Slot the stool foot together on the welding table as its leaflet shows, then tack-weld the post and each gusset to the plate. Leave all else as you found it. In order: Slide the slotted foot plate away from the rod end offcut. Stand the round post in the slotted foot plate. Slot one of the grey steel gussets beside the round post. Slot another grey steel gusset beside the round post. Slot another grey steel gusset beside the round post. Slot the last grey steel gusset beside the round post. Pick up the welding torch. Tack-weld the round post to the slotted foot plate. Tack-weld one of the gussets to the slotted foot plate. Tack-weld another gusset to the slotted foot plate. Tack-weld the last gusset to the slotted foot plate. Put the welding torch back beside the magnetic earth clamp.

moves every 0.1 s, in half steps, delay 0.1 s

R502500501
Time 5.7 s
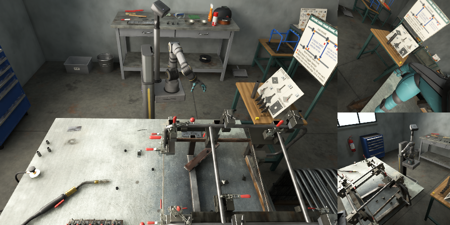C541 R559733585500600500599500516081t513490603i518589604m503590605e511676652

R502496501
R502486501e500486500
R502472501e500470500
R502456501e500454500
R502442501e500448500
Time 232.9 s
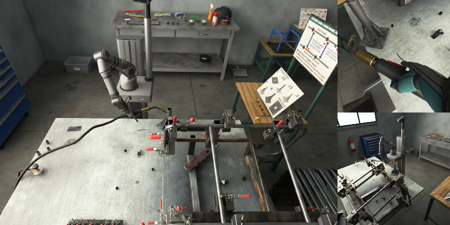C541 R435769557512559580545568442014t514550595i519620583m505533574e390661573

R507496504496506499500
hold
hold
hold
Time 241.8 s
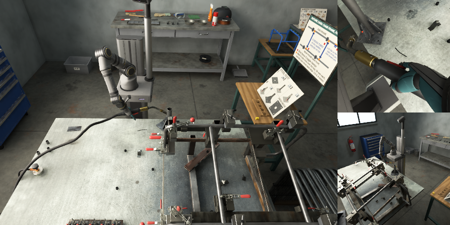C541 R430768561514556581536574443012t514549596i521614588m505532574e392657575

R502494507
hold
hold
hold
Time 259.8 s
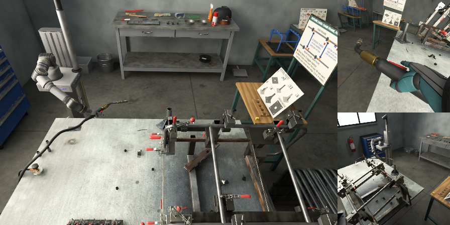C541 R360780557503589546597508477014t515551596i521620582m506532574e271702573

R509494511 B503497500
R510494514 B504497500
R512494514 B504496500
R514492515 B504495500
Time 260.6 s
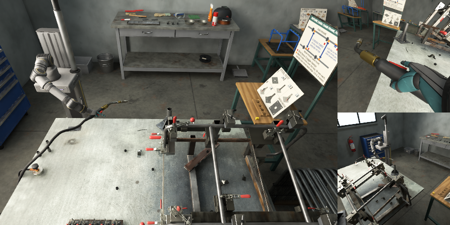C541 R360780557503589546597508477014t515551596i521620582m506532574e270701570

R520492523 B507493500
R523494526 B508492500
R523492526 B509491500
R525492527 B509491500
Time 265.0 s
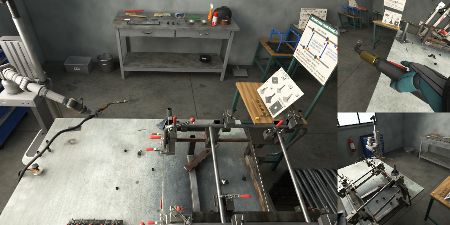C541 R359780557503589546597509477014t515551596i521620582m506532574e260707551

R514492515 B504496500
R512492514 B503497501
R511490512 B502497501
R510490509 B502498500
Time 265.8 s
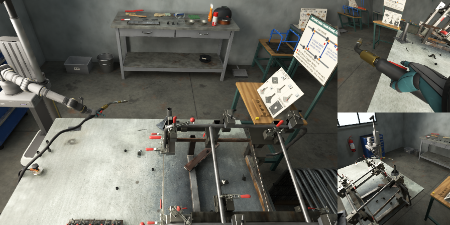C541 R360780557503588546597509477014t515551596i521620582m506532574e259710552

hold
R498492499500500500500
B505501500
B513503500
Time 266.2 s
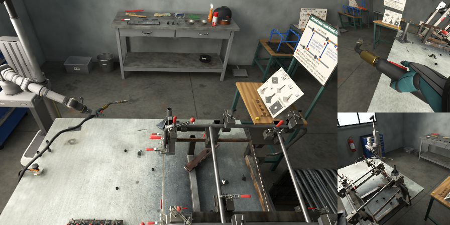C541 R359780557502589546597509478013t515551596i521620582m506532574e260710553

B522505500
B530506500
R502492501 B539508500
B547510501
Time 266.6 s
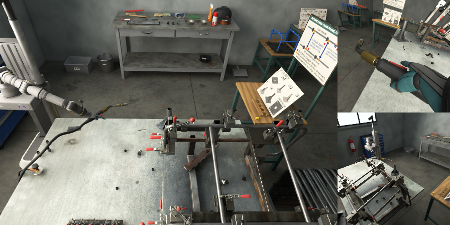C541 R362780545501589546597510478013t516551595i521620582m506532574e263710540

B553511501
B558512500
B563513500
B566514501
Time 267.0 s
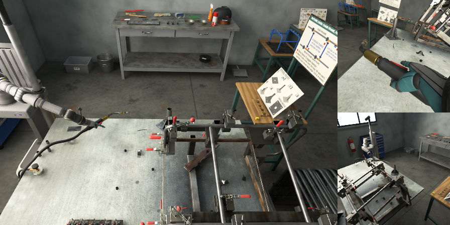C541 R366780524502589546597510478012t516552595i521620582m506533574e266710522

B568514501
B569514500
B569514500
B567514501
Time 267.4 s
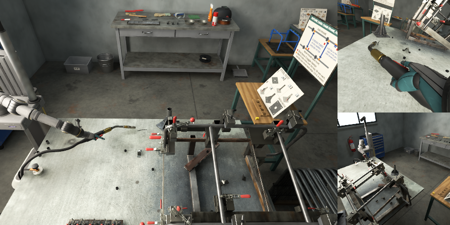C541 R374780491503588546597509477010t516554594i521620582m506533573e274709485

B564514501
B560513500
B555511500
Rt498508495 B548510500
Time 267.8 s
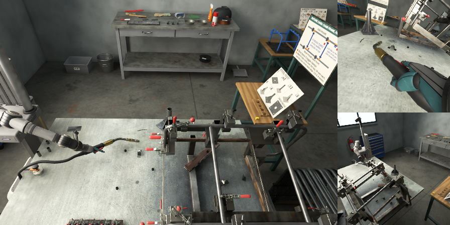C541 R379781468503588547597509476010t517555593i520621582m507533573e278709465

Rt497508494i501499501 B541509500
Rt496508494i502499501 B533507500
Rt493509494 B524505501
Ri502498502 B515503500
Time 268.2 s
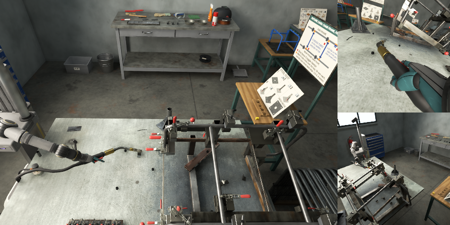C541 R383781451504588547596509475009t518556592i521620582m507533573e282709447

Rt494508495
Rt494508494i501498503
hold
hold
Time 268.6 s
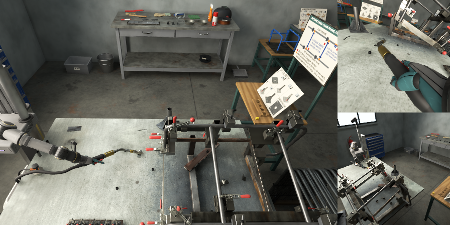C541 R383781449504588547596509474009t517555593i522620583m507533573e283709443

Rt497507495i498500500
Rt495507495i496499501
Rt493508495i495498502
Ri495497503
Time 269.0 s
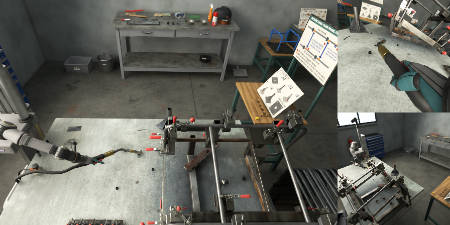C541 R383781449504588547596509474009t518556592i521621582m507533573e283709443

Ri496497503
Rt494508494i499497503
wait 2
R494484494503506505500
R488472486503514509500
R482456478506520514500
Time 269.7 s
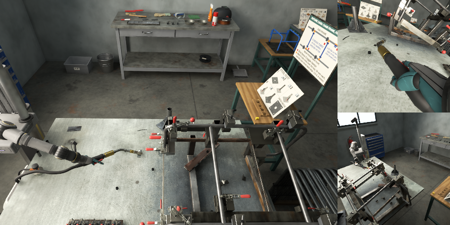C541 R383781449505588547595510471008t517556592i519618584m507533573e283708443

R478444475507522519500
R475438472508526521500
R474434469509528524500
R475434467509530524500t499507495i502502498
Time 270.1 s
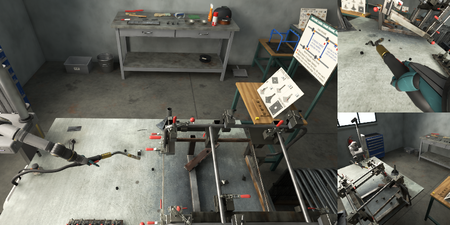C541 R379774445504586551588521457008t516555593i519618584m506533573e282698441

R475432467509530524500t498508495i504502498
R476434470509530526500t497508495i505501499
R475432472509532526500i504499501
R475434472509532526500t496509494i501497504
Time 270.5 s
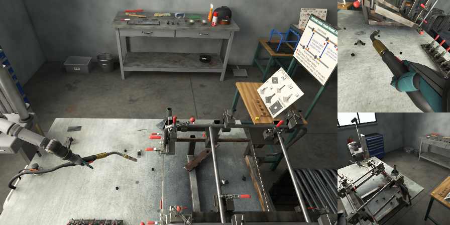C541 R374766440503583556575535444010t516555593i524621581m506533574e280689441

R475434472507532525500i497495505
R478444475506528521500t496509493i493496505
R485450481504522516500
R491464487503514511500
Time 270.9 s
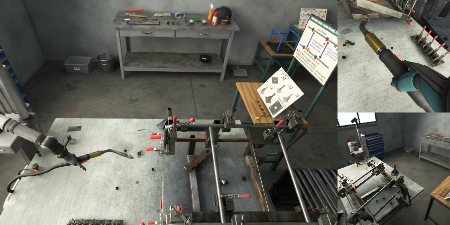C541 R370758435503580560559547434009t515554593i521618584m505533574e279684442

R496472493
hold
R500484500499502504500
hold
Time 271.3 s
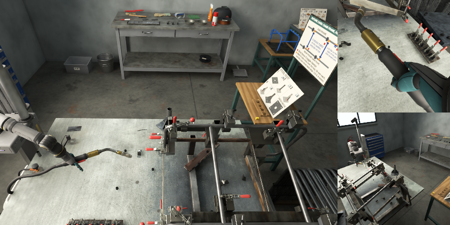C541 R369755434503579561555550433009t515555593i519618585m505533574e278683442

R500486500
hold
hold
R494494486494498498500
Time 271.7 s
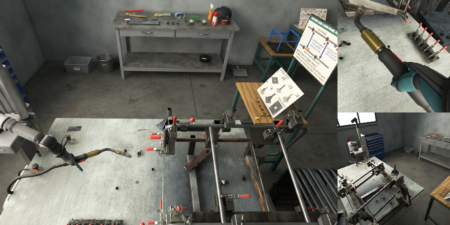C541 R369755434502579561555550433009t515555593i519618585m505533574e279683442

R485504468489494495500
R473516444485490489500
R465526429481486486500
R462532419479484485500
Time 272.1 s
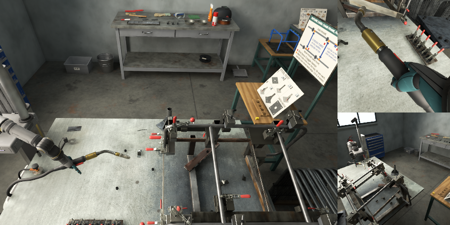C541 R366759427504583556561543433008t515555593i518618585m505533574e276681439

R458536418479482485500
R457538416479482485500
R457538416477480485500
R457536416477480485500
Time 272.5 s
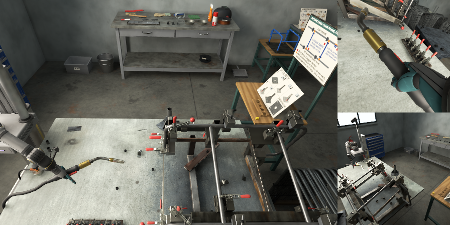C541 R360766415506587548569531435008t515555593i518618585m505533574e272682433

R457536416477480485500
R457536416477480485500
R457538416477480485500
R457538416477480485500
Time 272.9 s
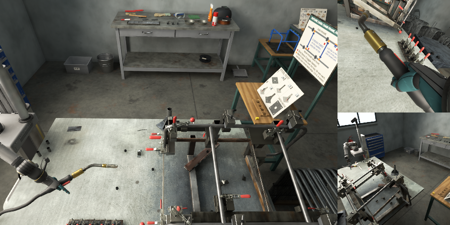C541 R354773401510592539579517441008t516555593i518617585m506533574e265687425

R457538416477482485500
R457538416478482483500
R458536420478482483500t500508495i505504496
R464530433482484484500i508504495
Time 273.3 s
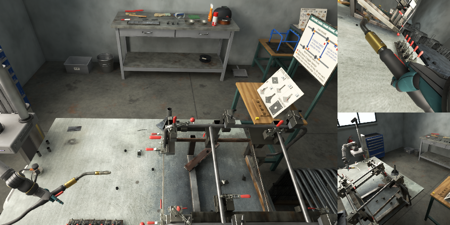C541 R347781387514594530585504448008t516555593i518617585m506533573e258696418

R472520448485488489500t499508495i510504495
R481510467490492493500i508504494
R487502479491494495500t496509494i503504494
Rt495509493i497504495
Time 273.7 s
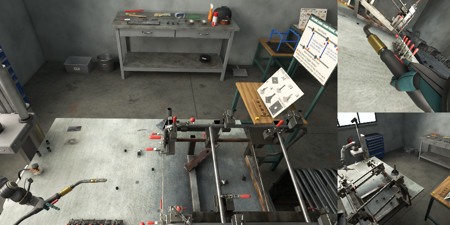C541 R343786378518595524589495454011t516554593i528623578m506532573e251706414

R495494494
R497492497497498497500
R498492499t499508494i496494507
Rt498508494i493490512
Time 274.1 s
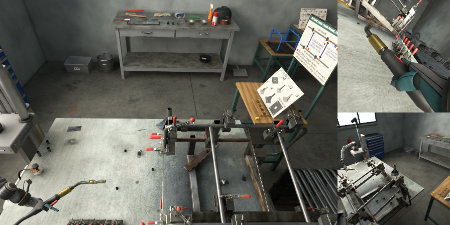C541 R343786377519595523589493454011t516555593i524625575m506532573e251707414

Rt496508494i492489512
Rt495508494i492492508m501497491
Rt494508494i496500500
Rt493509494i501505495
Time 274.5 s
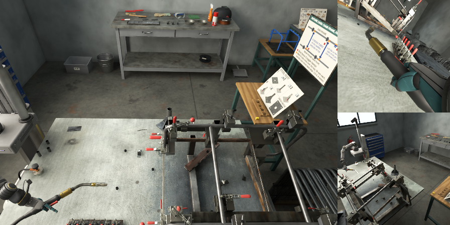C541 R343786378520595523589493455006t516555593i516614588m506532572e250707413

Ri506505495
hold
hold
hold
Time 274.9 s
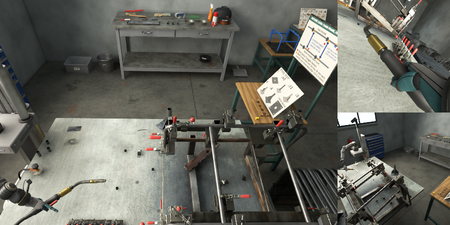C541 R343786378520595523589493455009t516555593i521620582m506532573e250707413

hold
hold
Rt499508495i500499501
hold
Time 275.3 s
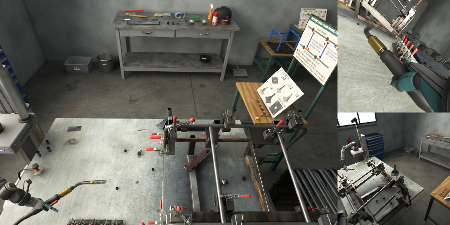C541 R343786378519595523589493455009t516554594i521620582m506532573e250707413

Ri500500499
Rt497508495i500499501
Rt496508494
Rt495509494i500498502
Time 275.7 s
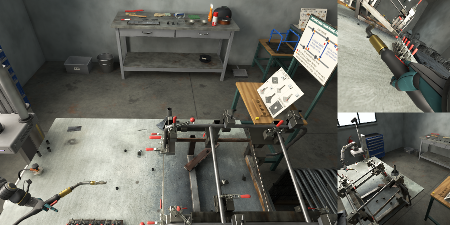C541 R343786378520595523589493455009t517554594i521620582m506532572e250707413

Rt494509494i501498503
hold
hold
Rt499508495i499500500
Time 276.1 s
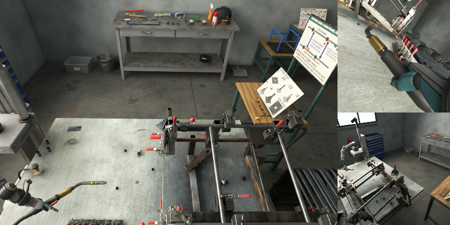C541 R343786378520595523589493455009t516554594i522620583m506532572e250707413

Rt498508494
Rt497509494i498502498
R498494501498498501500t495509494i499503496
R497498510495494503500t494509494i499504495
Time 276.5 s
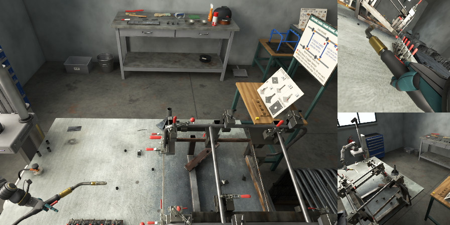C541 R343786378520595523589493455010t516554594i520621581m506532572e250707413

R496506520494490505500t493509494i500501498
R497514530492484506500i501498502
R498522535492482506500
R498530529493484504500t498508495i501496505
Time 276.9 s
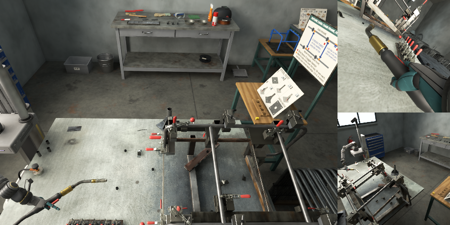C541 R342789382515596522592495461010t516554594i521621580m506532572e251708414

R496534520493488502500i501498502
R497528510496492501500t497508494i502500499
R497518503t495509494i501503495
Ri501505494
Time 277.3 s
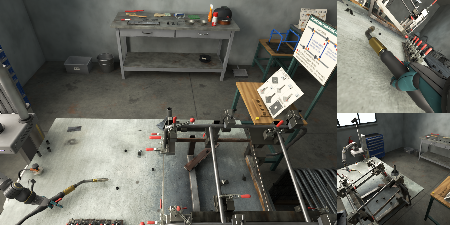C541 R342795384513597521594495465009t516554594i522619583m506532572e252711414

Rt494509494i499505494
R500492500
Rt498508495i499496505
Ri499493509
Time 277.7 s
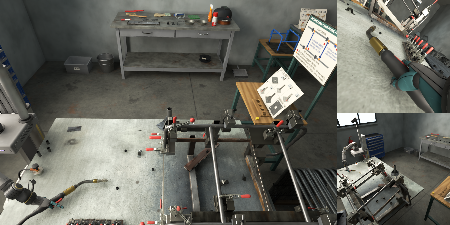C541 R342796384512597521594495466011t516554594i521624577m506532572e252712415

R498492499t496508494i500495506
Rt495509494i500495505
Rt488484508m499504509
Rt484472510i501502497m498506510
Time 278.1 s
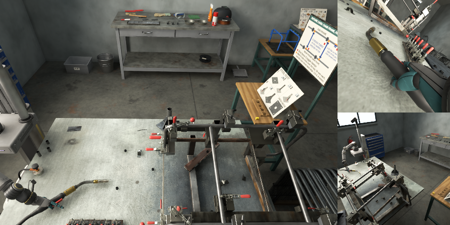C541 R342796384513597521594495466009t516554594i521618585m506532572e252712415

Rt485471509i501505494m498507510
Rt482470505i501505494m498508510
Rt481470502i501505494m499509509
R496508501502500501500t484470500i500502497m499506507
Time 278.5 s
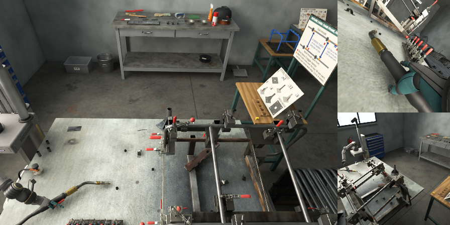C541 R343795384513597521594495466033t508535603i522620582m504540587e252712415

Rt491470500i500500499m500500504
Rt501474501i500499501m501492500
R491508501t507477502m501492500
R493508504500498500500i500499501m501492500
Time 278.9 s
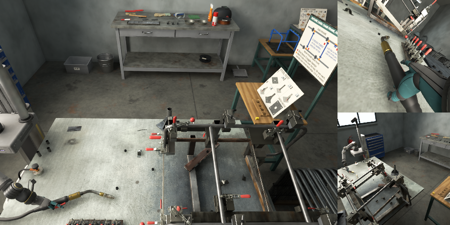C541 R343794384513597521593495465049t506521604i522621581m504543596e253711415

Rt506483502m500492500
Rt507486501m501492500
Rt509486501m502491497
Rm502491493
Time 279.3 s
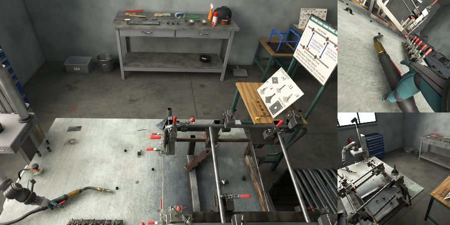C541 R343794383512597521594496466055t511513606i522620582m502540601e253711415

hold
hold
hold
hold
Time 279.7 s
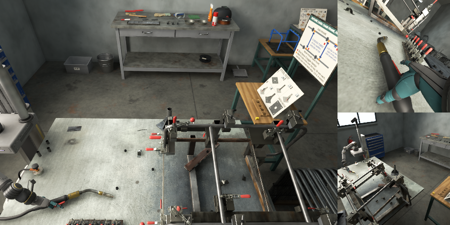C541 R342794384512597521594496466063t519504607i522620582m504538599e253711415

hold
hold
hold
hold
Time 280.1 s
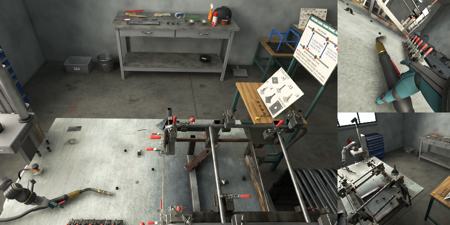C541 R342794384512597521594496466063t519503607i522620582m504538599e253712415

Rt497496499m500506504
Rt493493498m500512505
Rt492489497
Rt492491498m501514504
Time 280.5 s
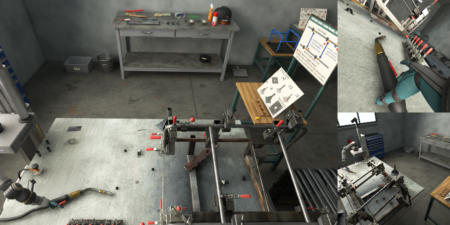C541 R343794384512597521594496466071t518500606i522620582m504547604e253712415

Rt495502500m502516505
R497504503t498505501m502516505
R497512503t499505500m502516504
Rt499504501m501517503
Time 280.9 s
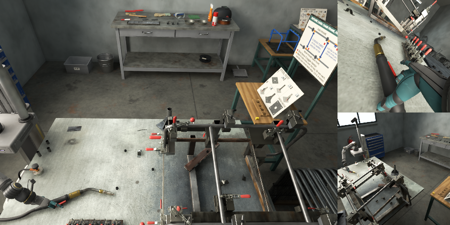C541 R342794384513597520594494465078t512497605i522620582m506557606e252711414

Rt499504501m500517503
Rm498517503
Rt500504500m495517502
Rm494517501
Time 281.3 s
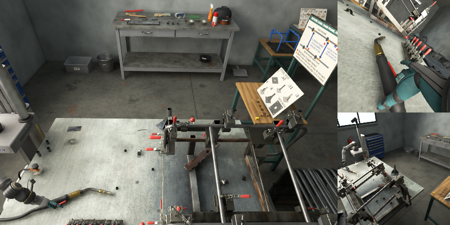C541 R342794384514597520594494465080t512498606i522620582m505563607e252711414

Rt501504500m494517501
Rt502504501m496517500
R499508502t503504501m499517500
R499500504
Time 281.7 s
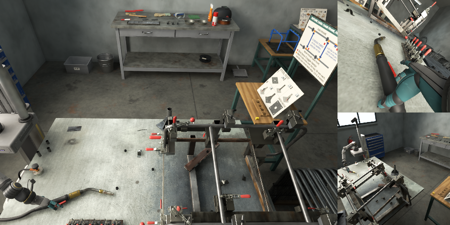C541 R342794384514597520594494466081t514500606i522620582m501576607e252711414

R499486504t501499500m506514498
R499470504t500502500m509513496
R497454503t499501500m505505498
R496444505501500502500t497496500i500501500m500499500
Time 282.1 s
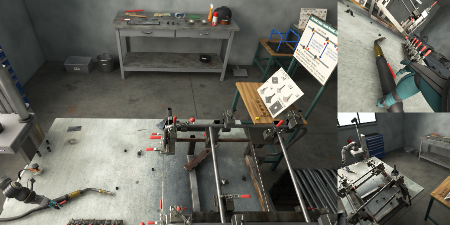C541 R342791384513597521594495466081t515501606i522620582m507593605e252709414

R495434515505502506500t497493499m496495501
R493422531508504509500t497491498
R490414547512508514500t498492498i501500500
R487410557514508517500i501500499
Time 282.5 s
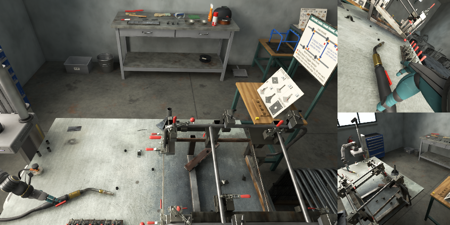C541 R342781388510597523593499464081t512495605i522621582m504590605e251699414

R485408562516510517500i501501499e498400527
R486406565516510517500i500501498e497408530
R486406565517510520500i500502497
R486406565517510520500
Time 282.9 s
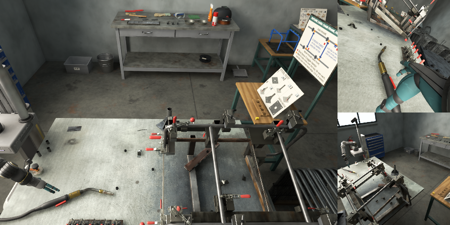C541 R340766398503595531591510459081t511491603i523620582m504590605e250682418

R486406565517508520500i500502497
R485404564518508518500i500503496
R486414559516508517500
R490432547512506514500
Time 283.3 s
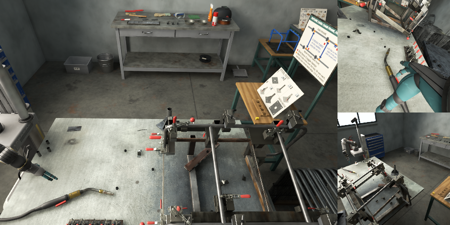C541 R337748410494591540586525456081t511490603i522621582m504590605e250667426

R494454532508504509500
R495472517505502506500
R495484509
R497492503
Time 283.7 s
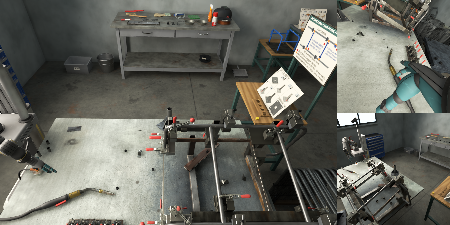C541 R337743414491590543584530455081t511490603i522621581m504590605e249664429

hold
Ri500501498
hold
hold
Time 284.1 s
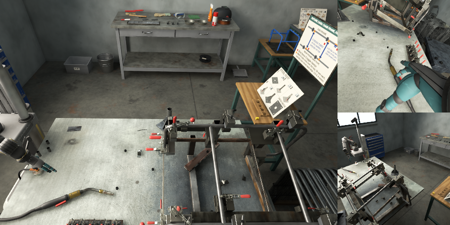C541 R337742414490589544584531455081t511490603i522621582m504590605e249663429

hold
hold
R498500499
hold
